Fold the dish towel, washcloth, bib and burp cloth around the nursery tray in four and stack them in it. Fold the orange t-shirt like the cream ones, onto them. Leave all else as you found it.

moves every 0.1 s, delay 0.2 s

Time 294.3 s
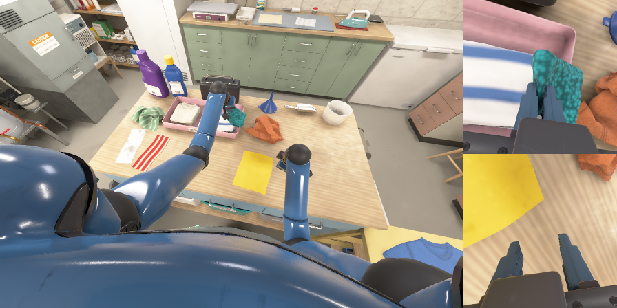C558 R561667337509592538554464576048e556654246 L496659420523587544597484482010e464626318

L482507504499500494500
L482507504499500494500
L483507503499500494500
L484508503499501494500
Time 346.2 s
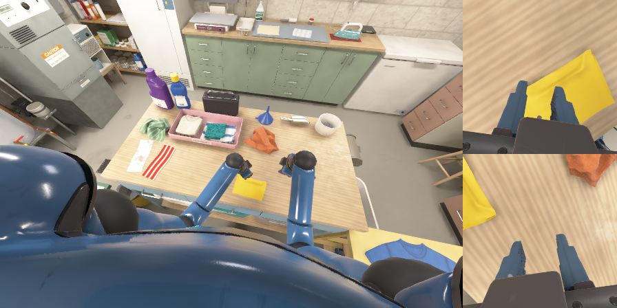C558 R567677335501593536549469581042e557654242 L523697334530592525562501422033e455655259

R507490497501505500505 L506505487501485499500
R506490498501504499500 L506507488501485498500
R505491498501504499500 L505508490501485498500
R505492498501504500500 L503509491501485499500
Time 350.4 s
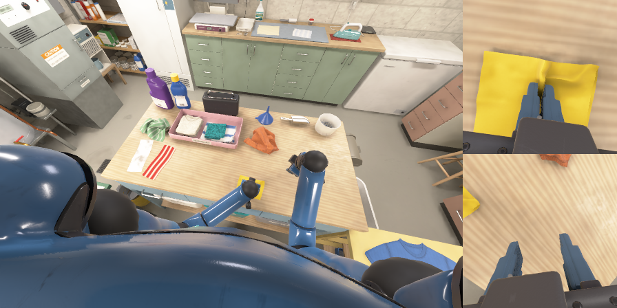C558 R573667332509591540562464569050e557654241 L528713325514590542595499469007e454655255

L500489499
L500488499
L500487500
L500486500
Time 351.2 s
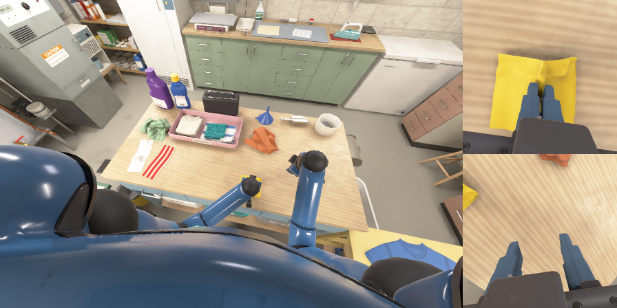C558 R573667332509591540562464569050e557654241 L527703325514590542595499469007e453655255

L500486502
L500487502
L500487502500499500500
L500488502
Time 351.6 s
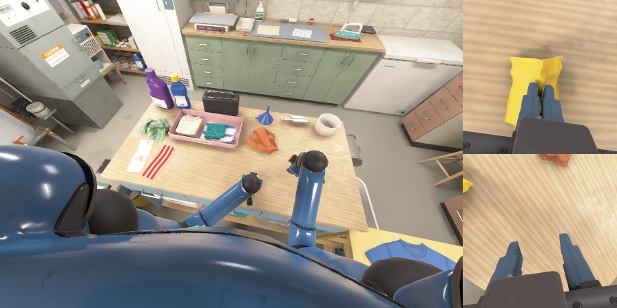C558 R573667332509591540562464569050e557654241 L527697326514590542595499469007e454655256

L500489502
L500491501
L500492501
hold
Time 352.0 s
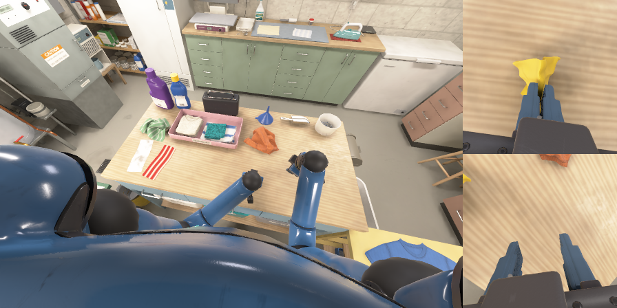C558 R573667332509591540562464569050e557654241 L527691327514590542595499470007e456655257

hold
hold
hold
hold
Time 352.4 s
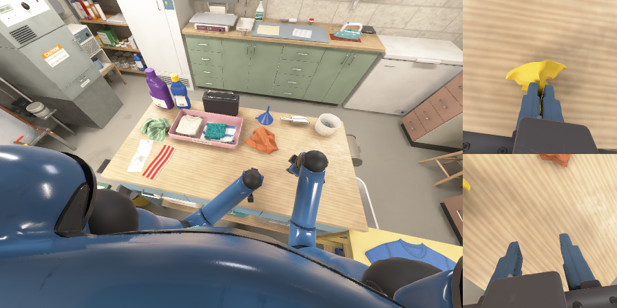C558 R573667332509591540562464569050e557654241 L527690327514590542595499470007e456655257

hold
hold
hold
L500501502
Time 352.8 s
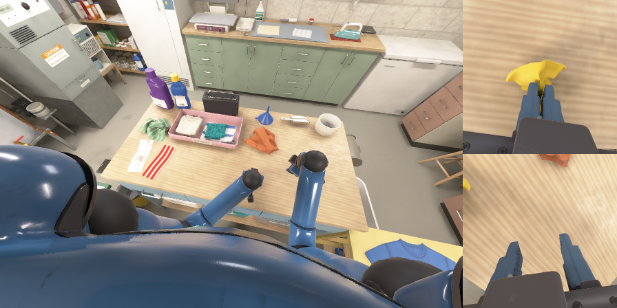C558 R573667332509591540562464569050e557654241 L527690327514590542595499470007e456655257

L501503505500499501500
L502505507499499501500
L502505508499499500500
L502506508499499500500
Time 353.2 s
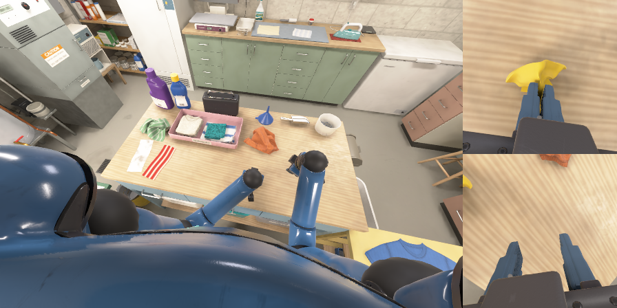C558 R573667332509591540562464569050e557654241 L528691329513590541596500471007e457655258

L502507508499499500500
L502507509499499500500
L502507510
L502508510499499500500
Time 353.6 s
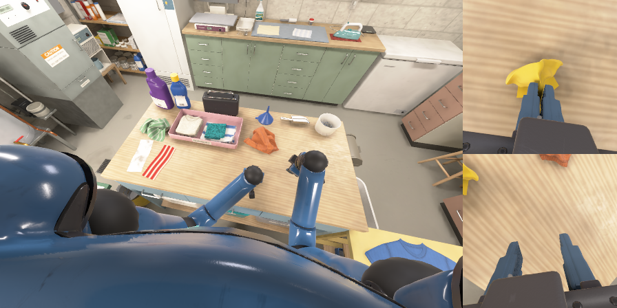C558 R573667332509591540562464569050e557654241 L529695334512591540596500473007e460654260

L503508510498499500500
L503508511498499501500
L502509510498499501500
L502509510
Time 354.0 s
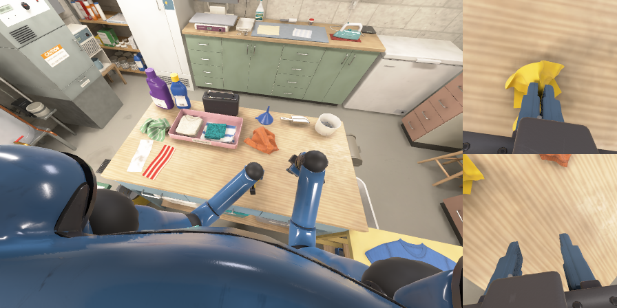C558 R573667332509591540562464569050e557654241 L530698338511592538597500474007e463653264

L502509510498500500500
L502508510498499501500
L502508510498499501500
L503508510498499500500
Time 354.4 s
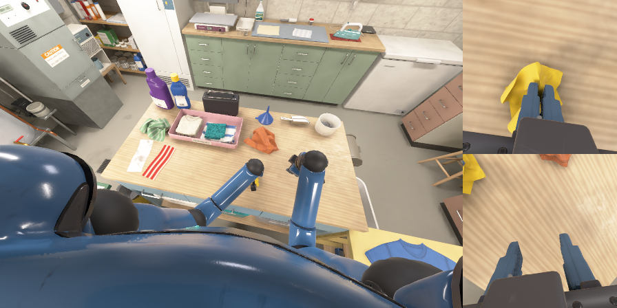C558 R573667332509591540562464569050e557654241 L531702342509593535597500475007e466652268

L502508510498499500500
L502507510498499501500
L502506509498499501500
L502505508498499500500
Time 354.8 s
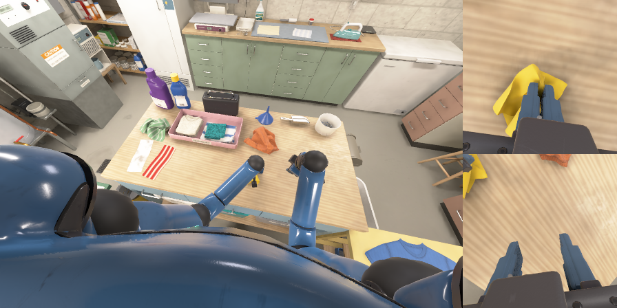C558 R573667332509591540562464569050e557654241 L532706347508594532597500477007e470651272

L502505507498499500500
L501505506
L501504505499499500500
hold
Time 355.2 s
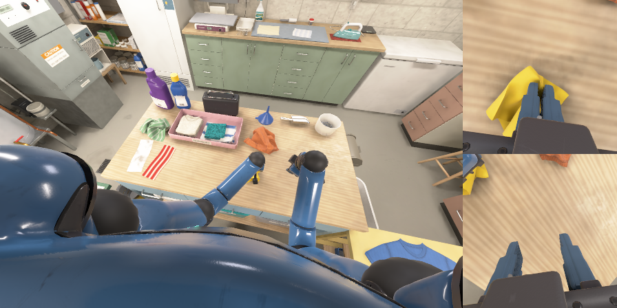C558 R573667332509591540562464569050e557654241 L533709350507595530597500478007e472649275

L500500501
hold
hold
L500499500500500500523
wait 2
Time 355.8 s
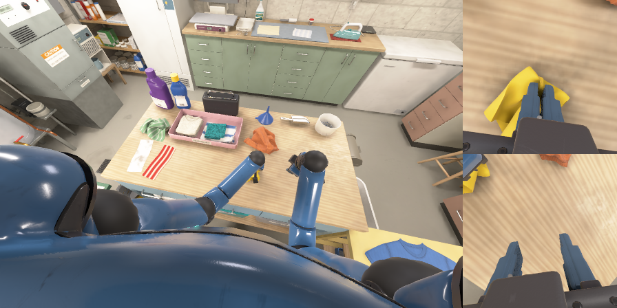C558 R573667332509591540562464569050e557654241 L533709351507595529598499478007e473649276

hold
hold
hold
L500498499
L500490499
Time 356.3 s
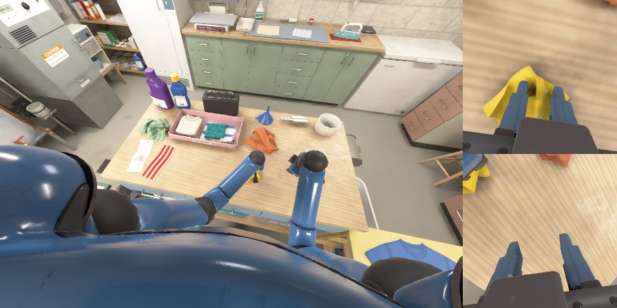C558 R573667332509591540562464569050e557654241 L533709351507595529598499478030e473649276

L500482500
L500479500500502500500
L500481500500503501500
L499485500500506501500
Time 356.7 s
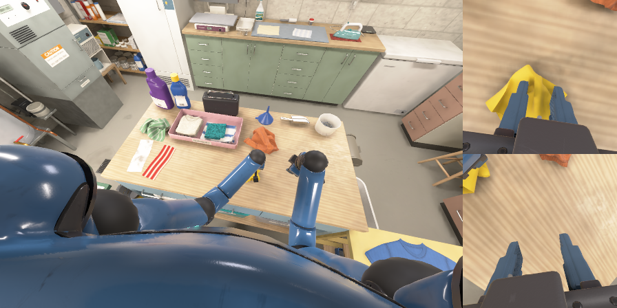C558 R573667332509591540562464569050e557654241 L533704351507595529598499478030e473649276

L499487500500510501503
L496488500500513501500
L494489501501514502500
L492490500501514502500
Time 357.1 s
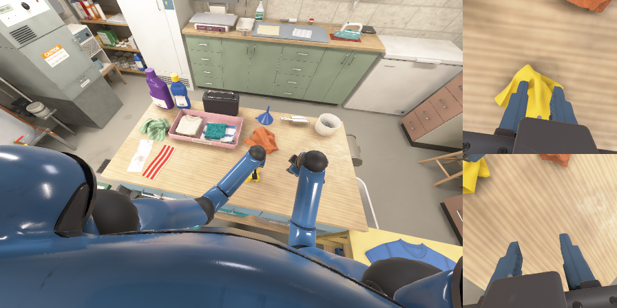C558 R573667332509591540562464569050e557654241 L532697351509595528594501466030e472649276

L490490500500514501500
L487490501500514501500
L485491502500514502503
L484492502500514502500
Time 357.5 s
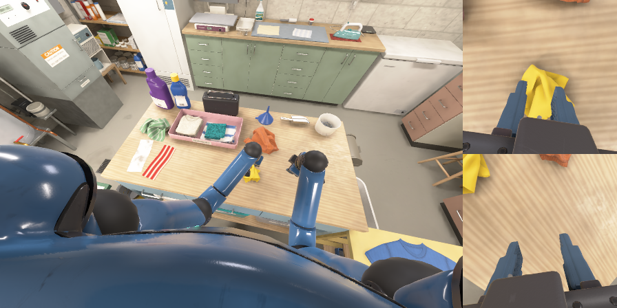C558 R573667332509591540562464569050e557654241 L527692351514595526583503444033e469650275

L482494501501514502500
L480495502501514501500
L479495502500514501500
L479496501500513502500
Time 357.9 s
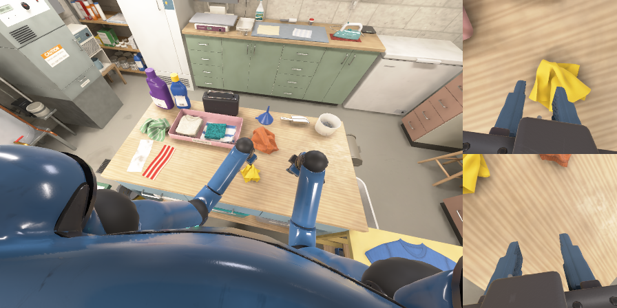C558 R573667332509591540562464569050e557654241 L519689352517596524568506427036e465651274

L479497502500512502503
L479498502500511501500
L480499502501510501500
L482500502500509501500
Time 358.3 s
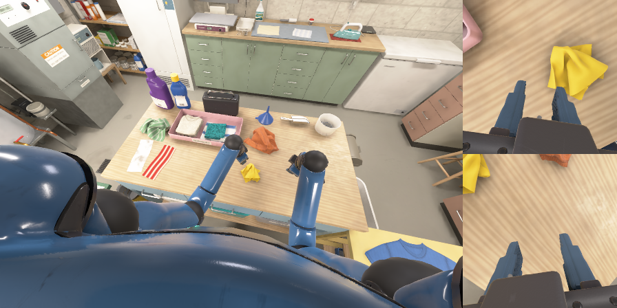C558 R573667332509591540562464569050e557654241 L511687353519596521555507417036e461652273

L485500502500507501500
L491499501
L497500500500501501500
L500500500
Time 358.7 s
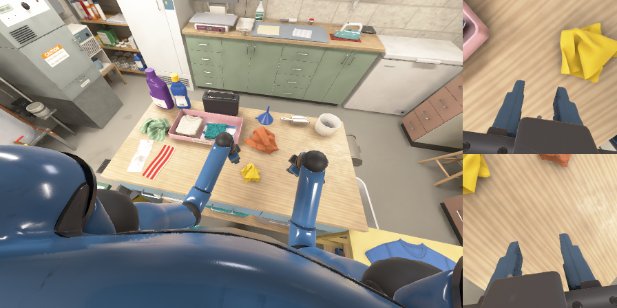C558 R573667332509591540562464569050e557654241 L504687354521596519544508411039e459652273

hold
hold
hold
R496501500500502501500
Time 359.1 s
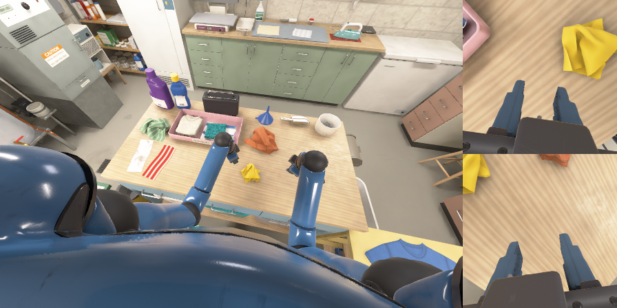C558 R573667332509591540562464569050e557654241 L503687354520596518543508410039e459652273

R492503501500503503497
R490505501500504504500
R490506501501505505500
R489507501501505505500
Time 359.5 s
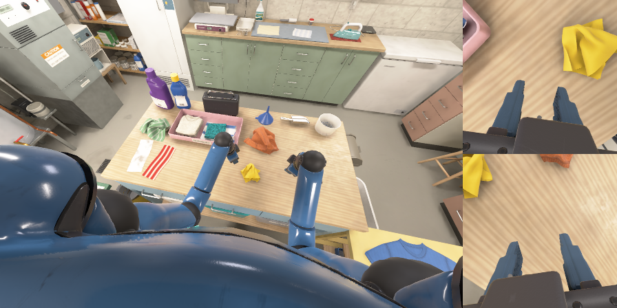C558 R571668332507592540567466566050e557654240 L504687354520596518544508410039e459652273

R488508501501505505500
R487509502501506506497
R486510502501507507494
R486511502501507507500
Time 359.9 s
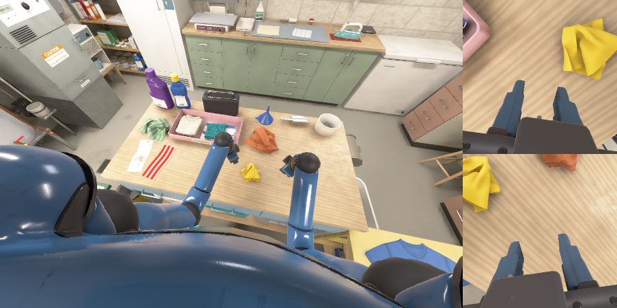C558 R565672333503591541575471560044e556655238 L504687354520596518544508410039e459652273

R486513502500507507500
R486514502501507507500
R486515502501507507496
R485516502501507507500
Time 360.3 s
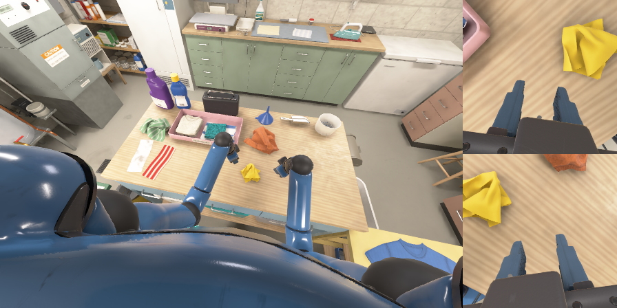C558 R559678334498591542584479551041e556655236 L504687354520596518544508410039e459652273

R485516502501507507497
R486517502501508508500
R486518502501508508500
R487518502501507507500
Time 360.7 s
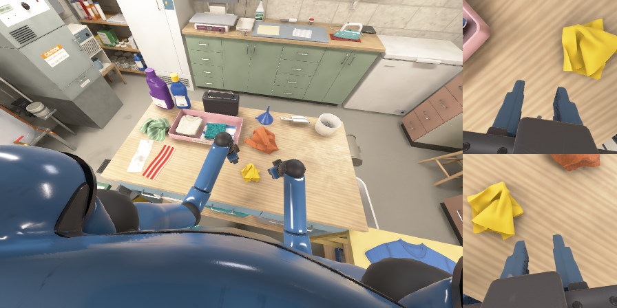C558 R552686335493590543591488540034e556655233 L504687354520596518544508410039e459652273

R487518503501507507496
R487518503501506507500
R488518503501505505500
R488519502501503503500
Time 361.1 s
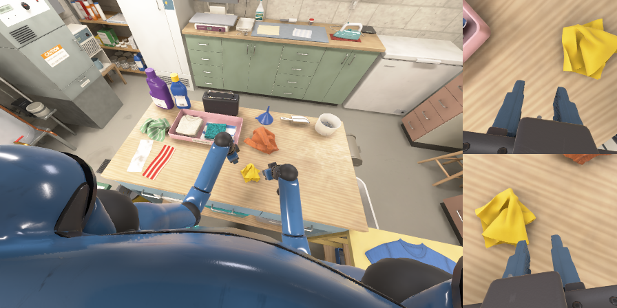C558 R546695337487588546596499529030e555655231 L504687354520596518544508410039e459652273

R488520502
R491520502
R494520501
R497519500
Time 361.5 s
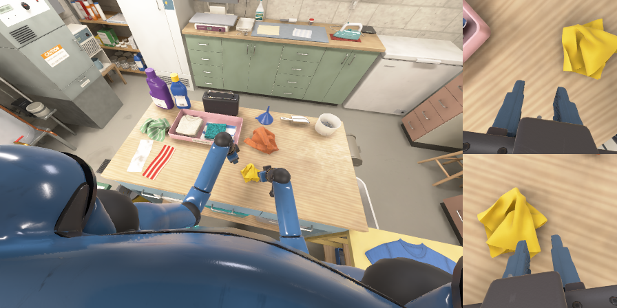C558 R541704338487588546596500527030e555655231 L504687354520596518544508410039e459652273

R499517500
R500515500
R500513500
R500507499
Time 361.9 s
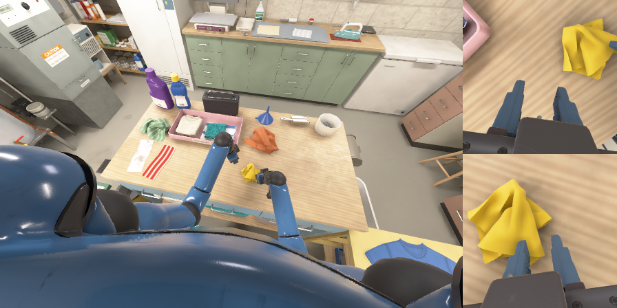C558 R541712338487588546596500527030e555655231 L504687354520596518544508410039e459652273

hold
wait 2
R499501499499500500491
R497501499499500500482
R496501499500500499500
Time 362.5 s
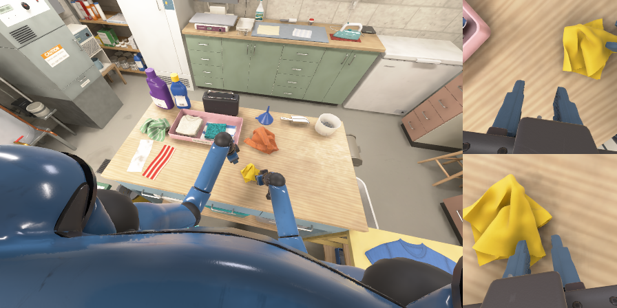C558 R541713338486587546596500527030e555655231 L504687354520596518544508410039e459652273

R495501498500500499470
R495501498
R495501498
hold
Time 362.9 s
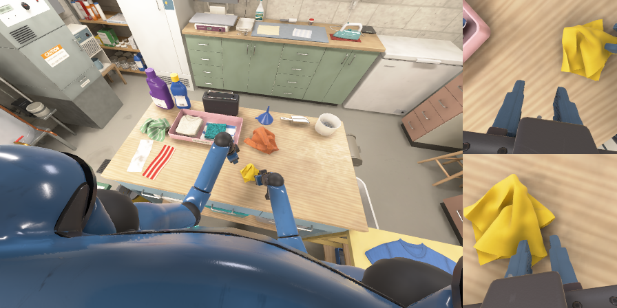C558 R539713338487588546596500527012e555655231 L504687354520596518544508410039e459652273

hold
hold
hold
hold
R500496500 L500499499501500498500
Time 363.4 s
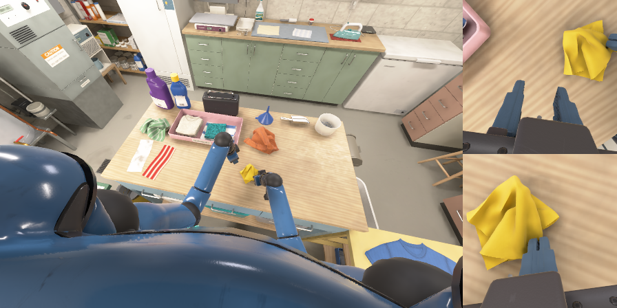C558 R538713337487588546596500527002e555655231 L504687354520596518544508410039e459652273

R501492499 L501498498501500497503
R501489499 L501497497501500497500
R501487500 L502496497501501497500
R501485500 L502497497501501496500
